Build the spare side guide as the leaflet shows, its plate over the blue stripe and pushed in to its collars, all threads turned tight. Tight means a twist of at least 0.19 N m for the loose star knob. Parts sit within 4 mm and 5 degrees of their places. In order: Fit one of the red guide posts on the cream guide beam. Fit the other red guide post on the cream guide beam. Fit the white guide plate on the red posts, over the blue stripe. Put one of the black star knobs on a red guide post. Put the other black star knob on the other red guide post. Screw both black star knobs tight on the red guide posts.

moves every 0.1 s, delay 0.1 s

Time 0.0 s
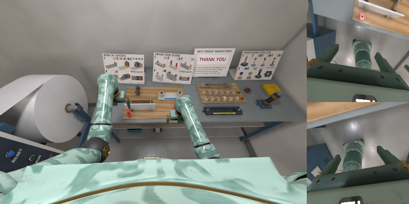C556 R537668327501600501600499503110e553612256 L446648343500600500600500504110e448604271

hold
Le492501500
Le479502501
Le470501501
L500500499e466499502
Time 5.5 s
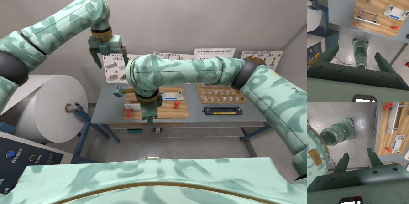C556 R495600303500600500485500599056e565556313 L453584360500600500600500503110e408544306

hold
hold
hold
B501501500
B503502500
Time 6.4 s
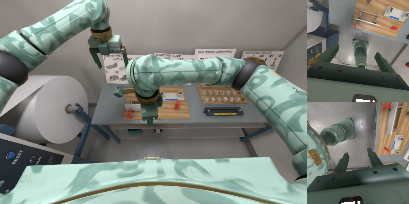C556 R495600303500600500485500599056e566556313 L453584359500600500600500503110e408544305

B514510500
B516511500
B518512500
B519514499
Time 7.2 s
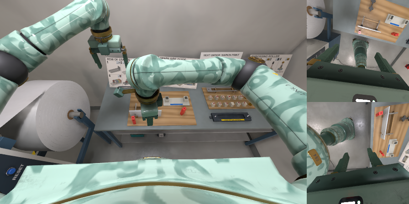C556 R495600303500600500485500599056e566556312 L453584359500600500600500503110e408544304

B525518500
B526519500
B527519499
B527519499
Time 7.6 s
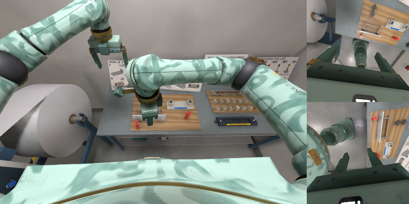C556 R495600303500600500485500599056e566556312 L453584359500600500600500503110e408544304

B526519500
B526519500
B526518500
B526518500
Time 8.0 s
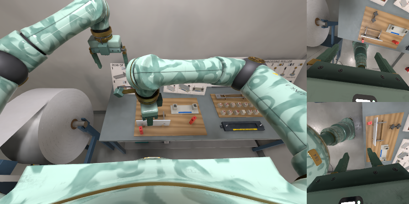C556 R495601303500600500485500599056e566556312 L453584359500600500600500503110e408544304

B525518500
B524517499
B523516499
B522515500
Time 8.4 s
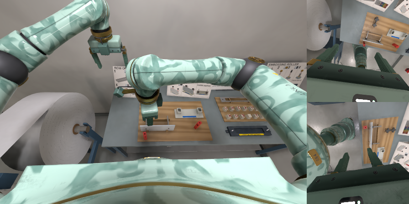C556 R495601303500600500485501599056e566556312 L453584359500600500600500503110e408544304

B521515500
B519514500
B517512500
B515510500
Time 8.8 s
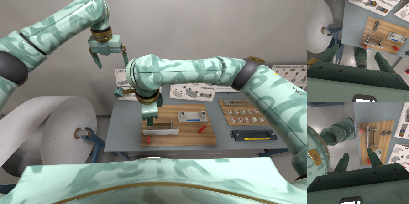C556 R495601303500600500485501599056e566556312 L453584359500600500600500503110e408544304

B513509500
B511508500
B509507500
B507505500
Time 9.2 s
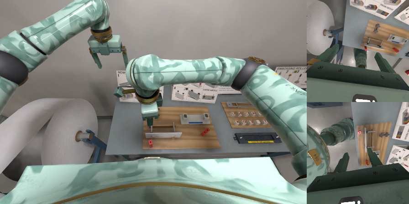C556 R495601303500600500485501599056e566556313 L453584359500600500600500503110e408544305

B505503500
hold
hold
hold
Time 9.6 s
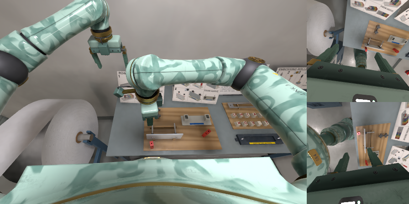C556 R495601303500600499485501599056e566556313 L453584359500600500600500503110e408544305

hold
hold
hold
hold
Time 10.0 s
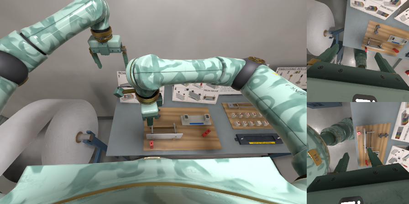C556 R495600303500600500485500599056e565556313 L453584359500600500600500503110e407544306

hold
hold
hold
hold
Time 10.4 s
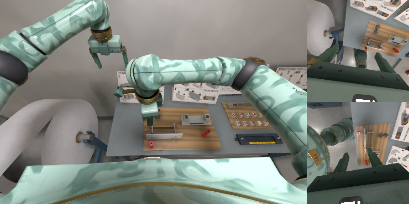C556 R495601303500600500485500599056e565556313 L453584359500600500600500503110e407544306

hold
R500503500e501497502 L500503500e499500500
R500506499e501494503 L500506499e498501500
R500509499e501496503 L500509499e498503500
R500512500e501500502 L500512499e499507500
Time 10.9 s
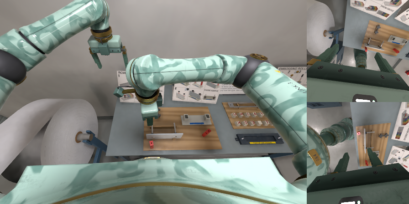C556 R495600303500600500485500599056e565553314 L453584359500600500600500503110e407543305

R501516500e501505502 L500516499e499511500
R500518500e501508502 L500518500e499513500
R500521499e500510502 L500521500e499515500
R500523499e500512501 L500524500e499518500
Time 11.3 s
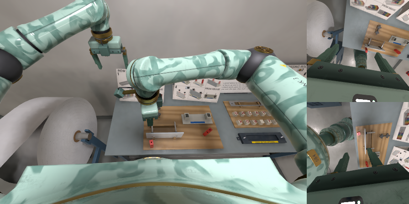C556 R495601303500600500485500599056e566549315 L453585359500600500600500503110e406541305

R500520499e500512501 L500520499e499516500
R500518500e500512501 L500518499e499516500
R500519499e500513501 L500518499e499516500
R500518499e500513501 L500517499e499516500
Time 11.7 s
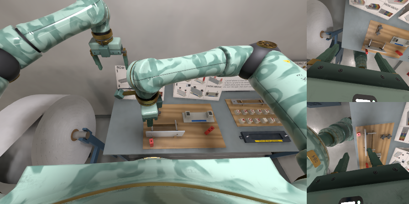C556 R495602303500600500485500599056e566546315 L453586359500600500600500503110e406540305

R500517500e500513501 L500517500e500516500
R500517500e500514501 L500518500e500516500
R500519499e500515501 L500519499e500517500
R501517499e500513501 L500517499e499516500
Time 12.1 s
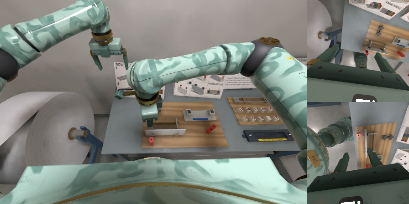C556 R495602303500600500485500599056e565544315 L453586359500600500600500503110e406539305

R500518500e500514501 L500518499e499516501
R500521499e499517501 L500521499e500519501
R500520499e499516501 L500520500e500519501
R500520500e500516501 L500521500e500519501
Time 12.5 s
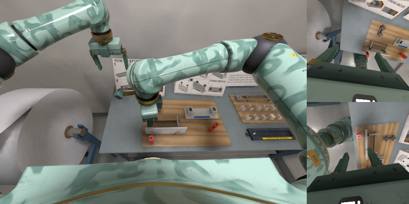C556 R495602302500600499485501599056e565541316 L453586359500600500600500503110e405538305

R500519500e500515501 L500518500e500518501
R500518500e500515501 L500517499e499517501
R500520499e499516501 L500520499e499518501
R500519499e499516501 L500520499e499518501
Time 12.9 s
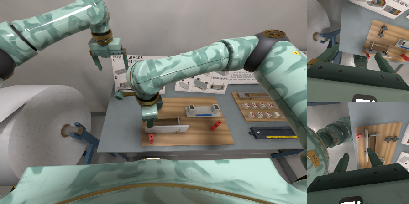C556 R495602302500600500485500599056e565540316 L453586358500600500600500503110e405538305

R500518500e500515501 L500519500e499517502
R501518500e500516502 L500518500e500518501
R501519499e499516502 L500519500e500519501
R500519499e499516502 L500519499e499518501
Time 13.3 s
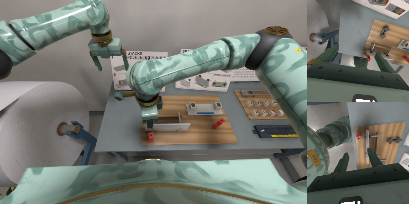C556 R495602301500600500485501599056e565538315 L453586358500600500600500503110e405537304

R499519499e499516502 L500519499e499518501
R500517500e499515502 L500517500e500516501
R500516500e499513502 L500515500e500515502
R500518500e499515502 L500518499e499517502
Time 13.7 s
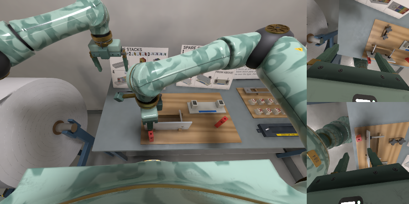C556 R495603301500600499485501599056e565537315 L453586357500600500600500503110e404537304

R500518499e499516502 L500518499e499517502
R500517499e499515502 L500517500e499516502
R500517499e499514502 L500517500e499516502
R500516500e499513502 L500516499e499515502
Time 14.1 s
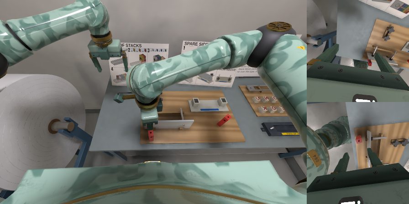C556 R495603299500600499485501599056e564536315 L453586356500600500600500503110e404536303

R500514500e499512502 L500514499e499514502
R500515499e499513503 L500515499e499514502
R500518499e499515503 L500518499e498516503
R501520500e499517503 L500521500499500500500e498519503
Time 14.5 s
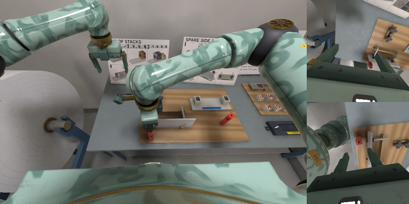C556 R495603298500600499485501599056e564534315 L453586355500600500600500503110e403535303

R501521500e499517504 L500521500e498520503
R500522500e498518504 L500521499e498521503
R500521499e498517504 L500521499e497520502
R500519499e498515504 L500518500e497517503
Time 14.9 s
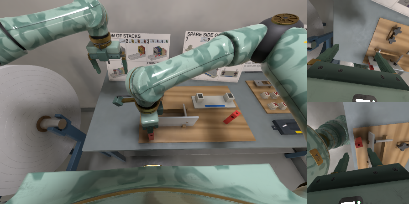C556 R495602296500600499485501599056e563532314 L453586352500600499600500503110e402534302

R500519500e498515504 L500519500e497517503
R500519500e498515504 L500520499e497518503
R500517500e497512504 L500517500e497516503
R500514499e497511504 L500514499e497514503
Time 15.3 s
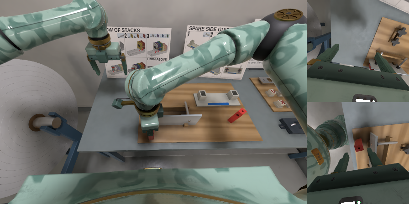C556 R495602294500600499485501599056e562530313 L453585350500600499600500503110e401533300

R500511498e498508503 L500511499e497511502
R500508499e498503502 L500506499e498506501
Re498499500 L501503499501500500500e498502500
R500502499
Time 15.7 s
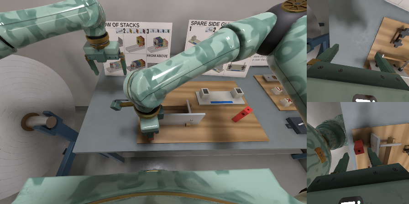C556 R495600291500600500485500599056e561526312 L453583348500600499600500503110e400531299

hold
hold
hold
hold
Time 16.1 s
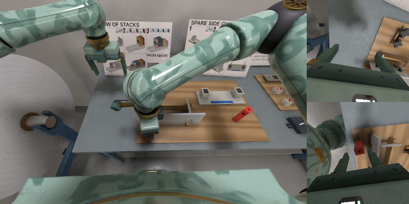C556 R495600291500600499485501599056e561525313 L453583347500600500600500503110e400530299

R503507501500499500500
R505515503501498500500 L500500499
R504521502
R502523501500499501500
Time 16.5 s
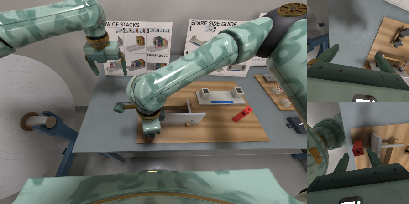C556 R496604292500600500483500599056e562528313 L453583347500600500600500503110e400530299

R500518499
R500510499500500500471
R500504499
hold
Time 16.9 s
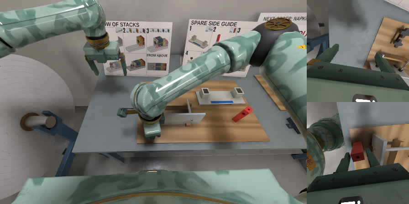C556 R497611292500600500483500599034e562534313 L453583347500600500600500503110e400530299

hold
R500499500
R500489500500500500494
R501475500
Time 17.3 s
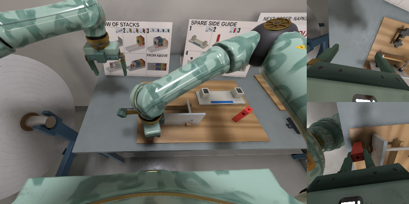C556 R497610292500600500483500599032e562534313 L453583347500600500600500503110e400530299

R503458501
R507445503
R517443508
R528450514500501500500
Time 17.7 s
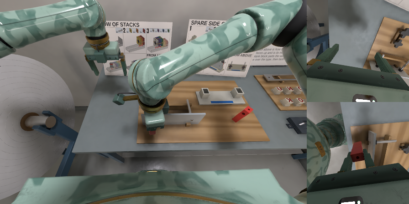C556 R499591293500600500483500599032e565521312 L453583347500600500600500503110e400530299

R542469521
R553486527500502500500
R559498530
R561503530500502499500
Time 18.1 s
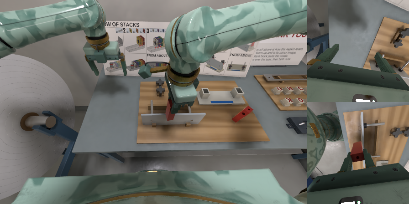C556 R518580303499600500485500599032e587513305 L453583347500600500600500503110e400531299

R562504531500503499500
R562505531
R562505531500502499500
R563505531
